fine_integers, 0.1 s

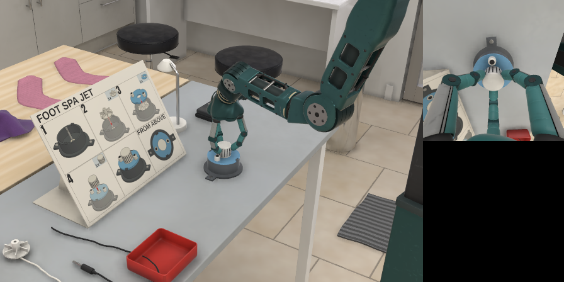R 509 -14 78, 0 0 -100, -93 37 0, 35, tips 0 -26 152, 22 13 152, -23 13 153. Base. Camera -460 1026 899, 61 -62 -50, -71 -71 2
50877,-1442,7759,-17620,25976,-14,3531,0,-2602,15241,2182,1260,15237,-2308,1332,15264,0,0,0

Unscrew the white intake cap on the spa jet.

50983,-1516,7856,-17561,26014,12,3427,0,-2708,15244,2276,1256,15232,-2393,1324,15248,13,0,-2
